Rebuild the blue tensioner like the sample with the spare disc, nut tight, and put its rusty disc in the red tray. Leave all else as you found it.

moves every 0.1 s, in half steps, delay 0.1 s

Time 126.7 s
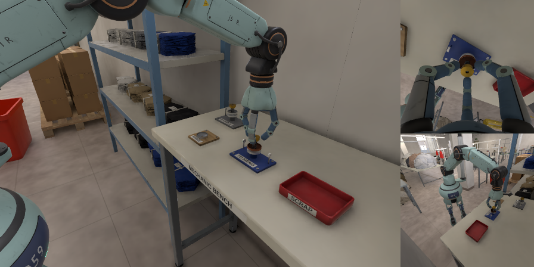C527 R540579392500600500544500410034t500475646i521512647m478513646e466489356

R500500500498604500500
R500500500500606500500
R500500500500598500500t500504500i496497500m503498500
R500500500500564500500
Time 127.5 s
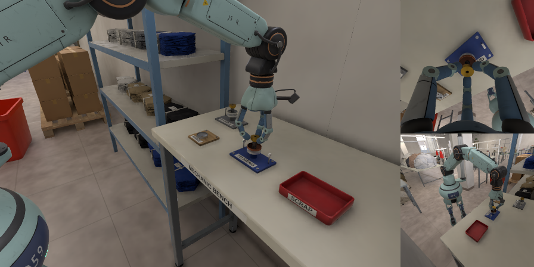C527 R540579392500600500439500421024t500480646i517510647m481511646e466488356

Rt500501500i498499499m501500500
R500500500498498500500t500506496i490494495m507496496
R500500500498494500500t500511494i484491492m513493493
R500500500500484500500m513493493
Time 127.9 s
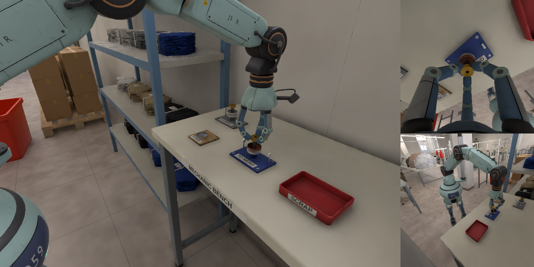C527 R540579392500600500440500420022t500482647i516509647m483510646e466489356

R500498500502450500500
R500498500502414500500i486491493
R500498500500398500500t500511495i485490492m514493493
R500498500500396500500t500513495i484489491m516492492
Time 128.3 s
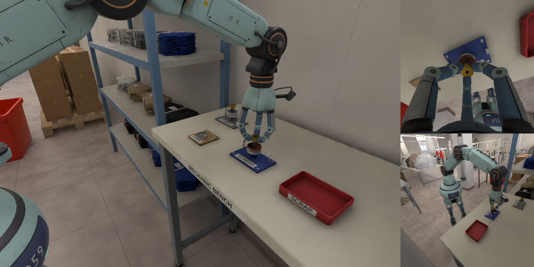C527 R540579392500600500472500404020t500482646i515509647m483509646e466489356

R498498500502396500500t500514493i482488489m517491490
R498498500502394500500t500515493i481488489m518491490
R500498500502394500500
R500498500500394500500
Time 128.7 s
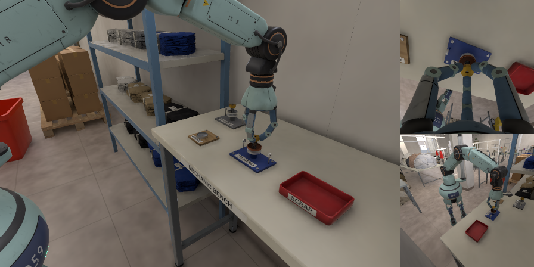C527 R540579392500600500549500413020t500483646i515509647m484509646e466489356

R500498498500396498500
R500498498502394500500
R500498498502396500500
R500498500500396500500
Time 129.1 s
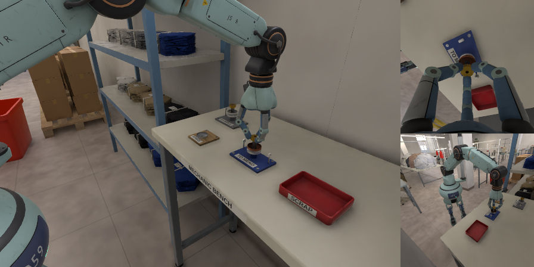C527 R540579392500600500597500475020t500483646i515509647m484509646e466488356

R500498500500394500500
R502498500500394500500
R502498498502394500500
R502496500502396500500
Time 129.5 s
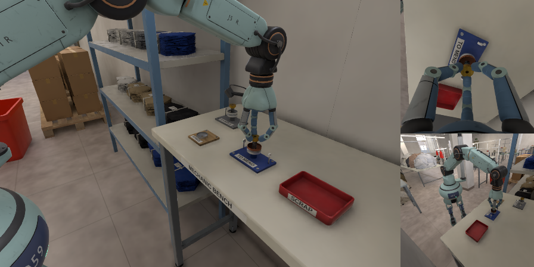C527 R540579392500600500586500551019t500482646i515509647m484509646e466489356

R502496500500396498500
R502498500500394498500
R502496500502394500500
R502496500502394500500
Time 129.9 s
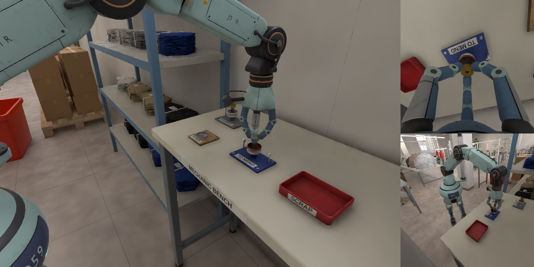C527 R540579392500600500524500597019t500482646i515508647m484509646e466488356

R502496500502396498500
R500496500500394498500
R500496502500394498500
R502496502502394500500
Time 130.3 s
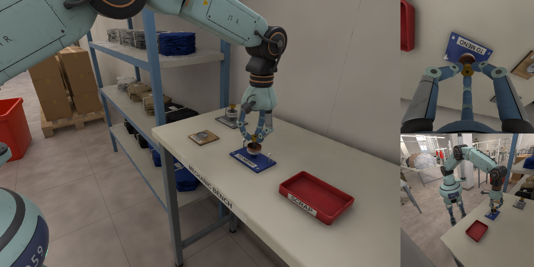C527 R540579392500600500447500585019t500483646i515509647m484509646e466488356

R500496500502394500500
R500496500500396498500
R500496502500396498500
R500496502502402500500
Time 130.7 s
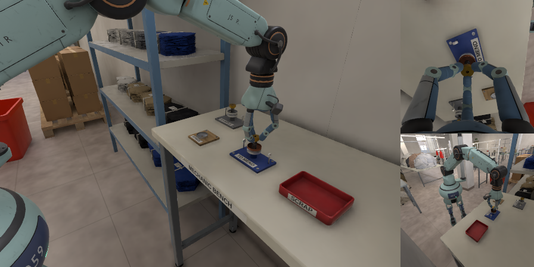C527 R540578392500600500402500521019t500483646i515509647m484509646e466488356

R500496500502438500500
R500498500500478500500
Rt500512494i482490490m513491493
Rt500510495i485491491m511492494
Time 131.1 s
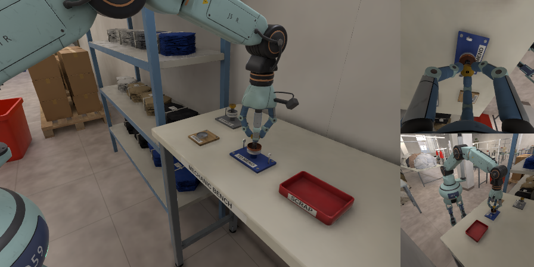C527 R540578392500600500403500474019t500483646i515508647m485510646e466488356

hold
Ri485491492m511493494
R500498500i486492492
R500484500
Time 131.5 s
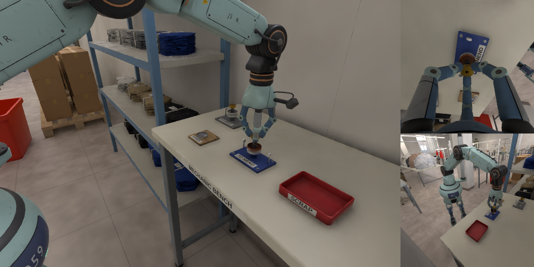C527 R540578392500600500403500474020t500482646i515508647m484509646e466488356

R494470500
R462472492500498500500
R429484483500494500500
R413510478500494500500t500512495i485491492m513493494
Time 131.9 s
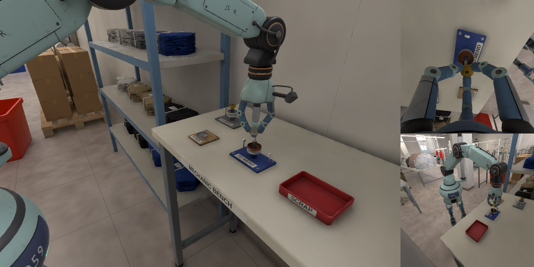C527 R537573392500600500403500474020t500482646i515509647m483509646e463483355

R415540480500496500500t500513494i484490490m515492492
R431568485500496502500t500515493i482489489m517491491
R449580488500496502500i481488488m518490490
R472578493t500513494i484490491m515492492
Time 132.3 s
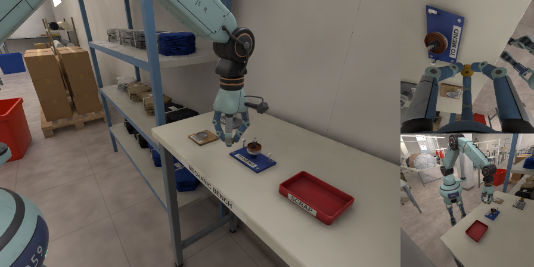C527 R519581387500600500405501470020t500483646i515509646m483509646e455471353

R492564498t500514493i482489489m517491491
R498542500t500513494i484490491m515492492
R500520500t500510495i487491493m512493494
hold
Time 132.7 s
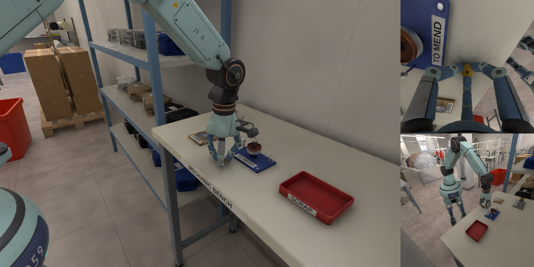C527 R516595387500600500405500469020t500483646i515509647m484509646e458476354

Rt500511495i486491492m513493493
Rt500513494i484490491m515492492
Rt500514493i482489489m517491491
Rt500511495i485491492m514493493
Rt500504499i495497498m505497498
R500498500t500499500i501500500m499500500
Rt500497500i503501500m497501500
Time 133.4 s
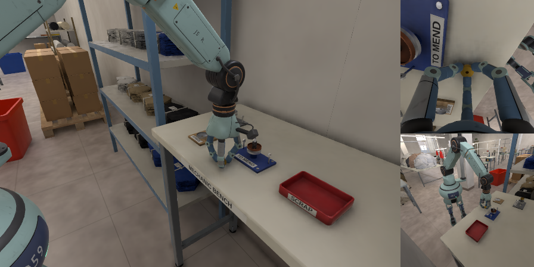C527 R516595387500600500405500469020t500482646i515509647m483509646e458476355

R500492500t500495500i504502500m496502500
R502464500t500493500i507504500m494504500
R504434500t500499500i501501500m501500500
R518418503500502500500t500503500
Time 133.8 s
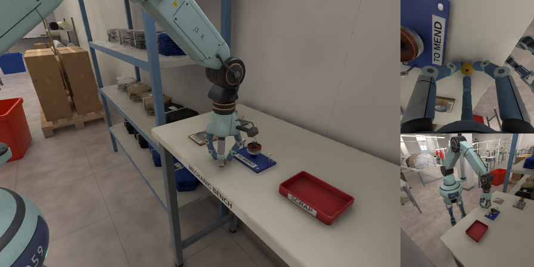C527 R516592387500600500405500469031t500476647i520511647m479512646e457474354

R536416508
R563430515500504500500
R583452520500506500500
R589484522500506502500
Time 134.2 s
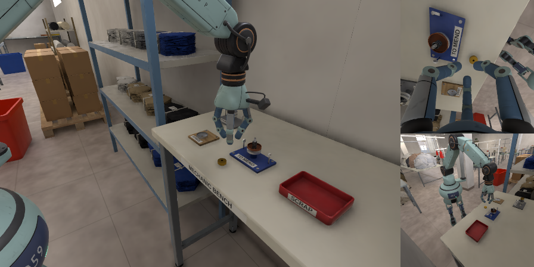C527 R524574388500600500404501471027t500479647i519511647m481511646e456471352

R583512520500506500500
R552530510m500500501
R518536503
R502536502
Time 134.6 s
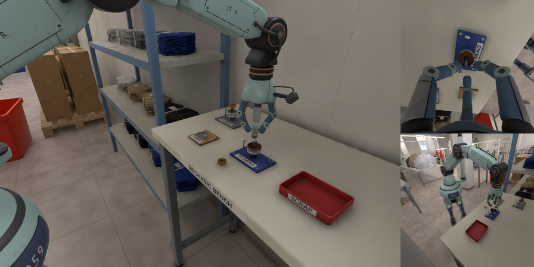C527 R540575392500600500403500475026t500479647i519511647m482510646e465487356

R498536500
R500526500500500500500
R500518500
hold
